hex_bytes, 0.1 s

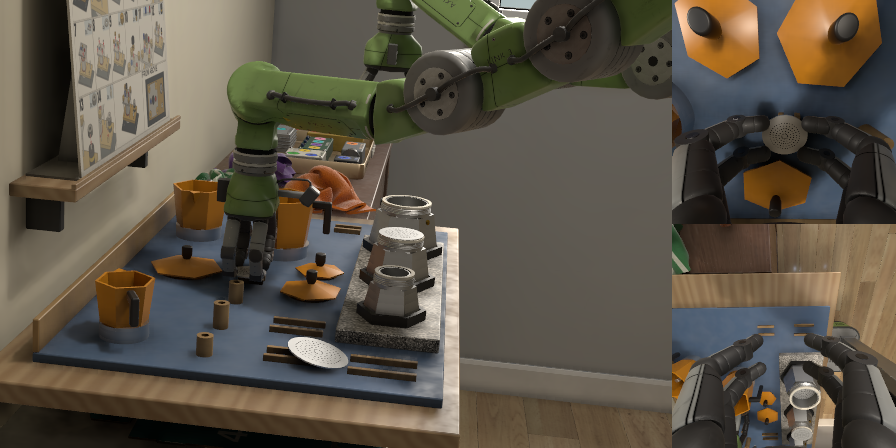R 107 308 1758, 0 100 -1, 100 0 -10, 45, tips 19 -30 147, 18 31 146, -18 30 147, -18 -30 146. L -86 481 1451, 0 100 0, -11 0 -99, 30, tips 19 24 129, 18 -22 129, -18 -22 129, -18 23 129. Base. Camera 1329, 2 26 96, 100 -8 0

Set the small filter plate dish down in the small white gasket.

800800800800800800A4980080080080080080080080080080080080081980D77F800800800E1A800800800800800800800800800800800800800800800
